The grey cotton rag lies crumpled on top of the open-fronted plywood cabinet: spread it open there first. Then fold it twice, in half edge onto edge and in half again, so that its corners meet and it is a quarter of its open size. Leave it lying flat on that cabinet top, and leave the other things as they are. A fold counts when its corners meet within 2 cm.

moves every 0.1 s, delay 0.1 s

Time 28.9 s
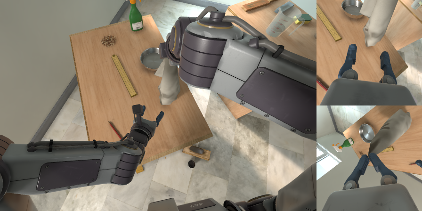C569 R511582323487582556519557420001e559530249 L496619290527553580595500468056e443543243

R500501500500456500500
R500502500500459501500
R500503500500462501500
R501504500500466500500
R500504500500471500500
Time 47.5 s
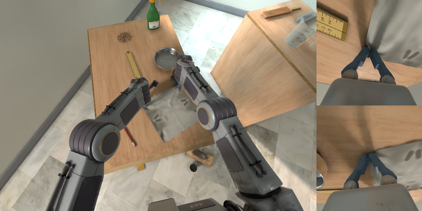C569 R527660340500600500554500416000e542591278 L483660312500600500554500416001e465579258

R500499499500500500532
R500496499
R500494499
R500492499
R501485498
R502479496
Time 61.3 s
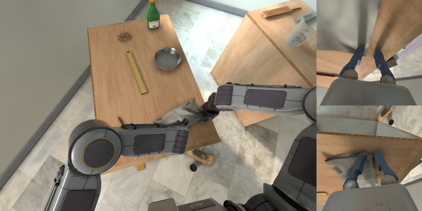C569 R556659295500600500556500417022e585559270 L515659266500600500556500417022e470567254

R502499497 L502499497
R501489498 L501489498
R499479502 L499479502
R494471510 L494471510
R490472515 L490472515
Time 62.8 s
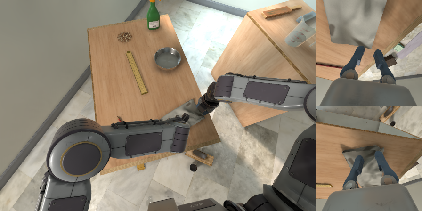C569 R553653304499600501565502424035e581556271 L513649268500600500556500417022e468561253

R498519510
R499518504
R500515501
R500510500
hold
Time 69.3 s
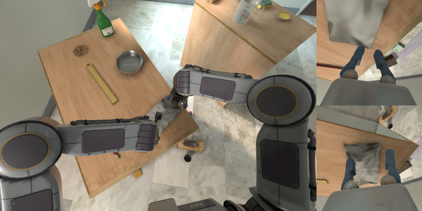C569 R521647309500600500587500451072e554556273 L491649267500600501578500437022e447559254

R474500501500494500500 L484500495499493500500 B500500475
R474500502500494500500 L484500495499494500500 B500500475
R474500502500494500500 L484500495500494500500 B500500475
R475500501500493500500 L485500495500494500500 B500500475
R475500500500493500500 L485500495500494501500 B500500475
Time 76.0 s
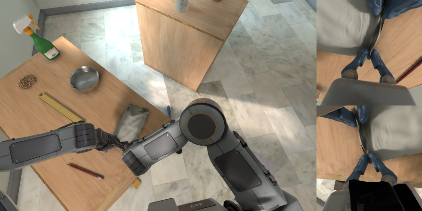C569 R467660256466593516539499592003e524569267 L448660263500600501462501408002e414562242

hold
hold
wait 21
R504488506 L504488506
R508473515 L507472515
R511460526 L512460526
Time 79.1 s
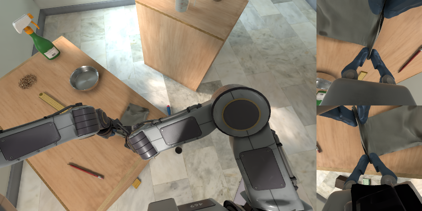C569 R472643269465593515539500592002e538558270 L453644276500600500462500408001e422553242

R520504547 L520503547
R519516546 L520516546
R519527543 L518527543
R517531538 L517532539
R512525526 L511526526
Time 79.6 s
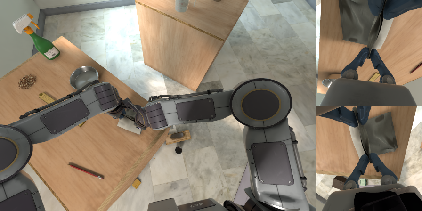C569 R480645288466593514539500592002e547560274 L461645295500600499462499408001e437557251

R506514514 L506515514
hold
hold
hold
hold
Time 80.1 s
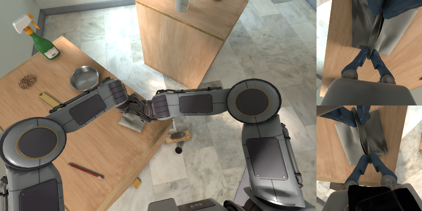C569 R483651294466593515539500592002e549564276 L464651301500600500462500408001e443564255

hold
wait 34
R500502501 L500501502
R502508508500498500500e502510504 L502507509500499500500
R504514515 L504514516500498500500
R505518519500498500500 L505519518
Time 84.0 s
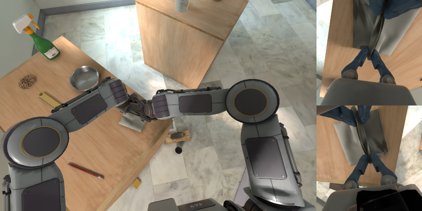C569 R483652296466593514538500593002e549565276 L464652303500600500462500407001e444565256

R505519516 L505520516
R503514509 L503514510
R502508504
hold
L500501500
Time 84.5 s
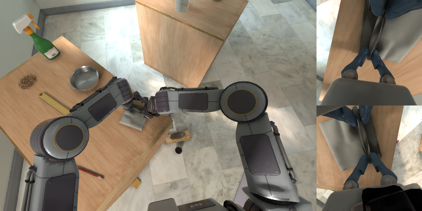C569 R485658300465593514537500593002e549570278 L466658308500600500463500407001e449572258

R500500500
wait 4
R500500500500499500526 L500500500500500500526
hold
hold
hold
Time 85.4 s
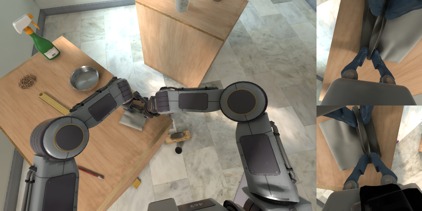C569 R485658300465593513536500593006e549570278 L466658308500600500463500407008e449572258

hold
hold
hold
hold
hold
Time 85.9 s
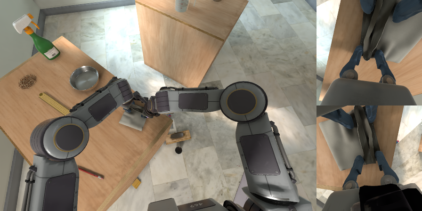C569 R485658301465593513536500593028e549570278 L466658308500600500463500407028e449572258

hold
R500499501 L501500503
R501499503 L502499506
R502497505 L502498507
R502495506 L502496508
R502494507 L502495507
R502495507 L503495507
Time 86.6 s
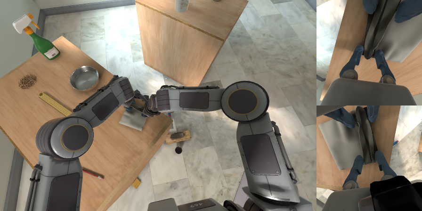C569 R485657302465593513536500593028e549570278 L466657310500600500463500407028e452574259

R503497508 L503496507
R503498508 L503497507
R503500509 L502499507
R503500509 L502500508
R503502508 L502502507
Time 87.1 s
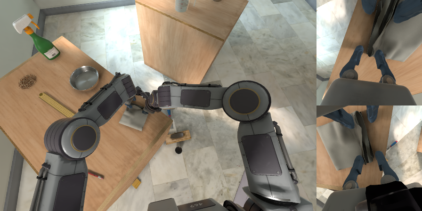C569 R486656306465593513536500593028e550570278 L468656313500600500463500407028e455576259

R502503507 L502503506
R502505506 L502505505
R501506505 L501506504
R501507504 L501507503
R501507503 L501506502
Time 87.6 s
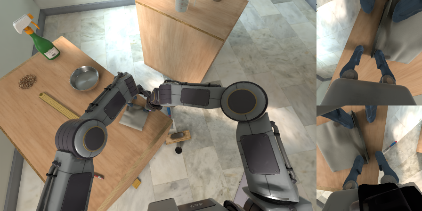C569 R487658308465593513536500593028e550571278 L468658315500600500463500407028e458579259

hold
hold
R501498500 L500498501
R501493500 L501493501e501500500
R501485500 L501485501
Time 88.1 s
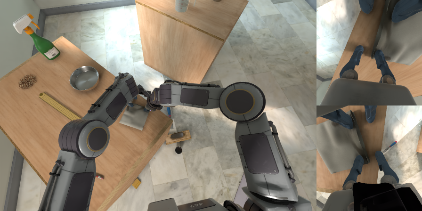C569 R487658309465593513536500593028e550572279 L468659316500600500463500407028e458580259

R500478500 L500478500
R498471497 L498472496
R496469492 L496469492
R495472487 L496472488
R495478486 L495477486
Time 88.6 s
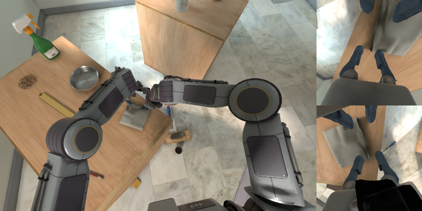C569 R487648307465593514536500593028e551566277 L468649314500600500463500407028e456574258

R497487489 L497486489
hold
hold
hold
hold
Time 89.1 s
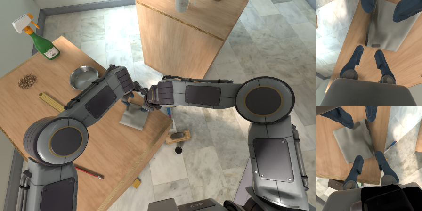C569 R486644304465593513536500593028e552561276 L467644311500600500463500407028e452566257

R500504498498500495489 L483492490
R500508496496499490500 L467483481
R500512494495498485500 L453476473
R500513493494498484500 L449474470e449469477
R502513493494498483500 L450473469e451472473
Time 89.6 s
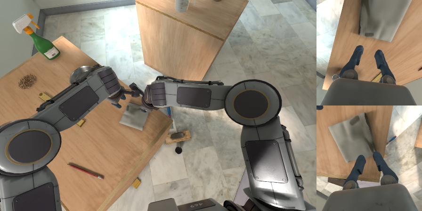C569 R486646303475597509535500594017e547562275 L457639305500600500463500407028e443560254

R502513493494498484500 L450473469
R501513493495498484500 L451475471
R501513494495498486500 L455478473
R501514497497499490500 L470485481
R501515499 L484492490
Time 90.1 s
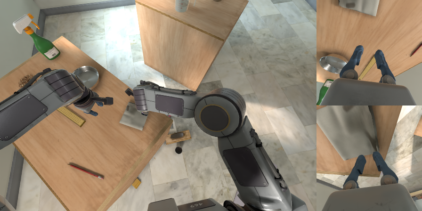C569 R487652300497600501532500595017e533565271 L437629294500600501463501407028e425550242

R502516502
R502516503
R501514503
R500511502
R500507501
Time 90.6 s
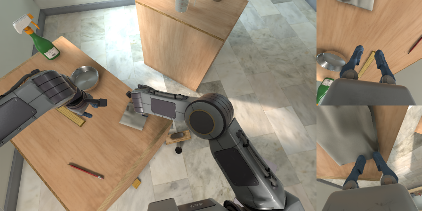C569 R487658301500600500532500595017e529571270 L435627292500600500463500407028e423548239

hold
hold
hold
R500502500500500500493
hold
hold
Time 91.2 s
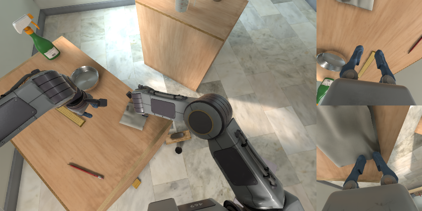C569 R487659301500600500532500595014e528572270 L435628292500600500463500407028e423548239

R500502499
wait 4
R500502499499500500507
hold
hold
hold
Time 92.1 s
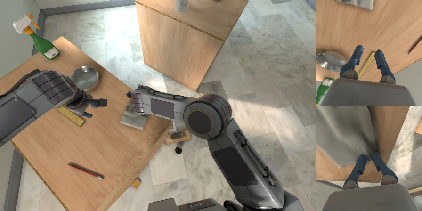C569 R487659301500600500532500595013e528572270 L435628292500600500463500407028e423548239

hold
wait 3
R501496499
R501489500
R503479502
R504470505
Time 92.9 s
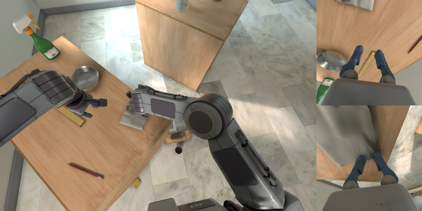C569 R487658301500600500532500595017e529571270 L435628292500600500463500407028e423548239

R506464508
R506463508e508480497
R505472506e506487498
hold
R501495501
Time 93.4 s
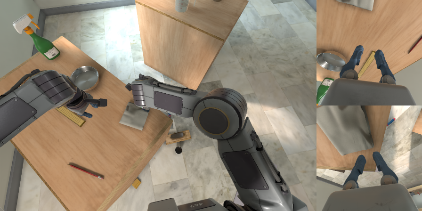C569 R489645303500600500532500595017e532563269 L435628292500600500463500407028e423548239

hold
hold
R514485499500500500533
R528469498
R539455497
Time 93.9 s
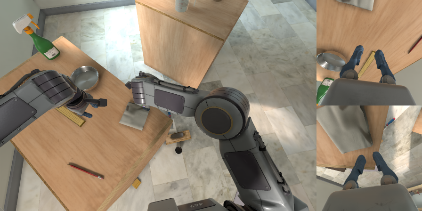C569 R490643303500600500532500595017e533562269 L435627292500600500463500407028e423548239

R540454497
R529467497
R516482498
hold
hold
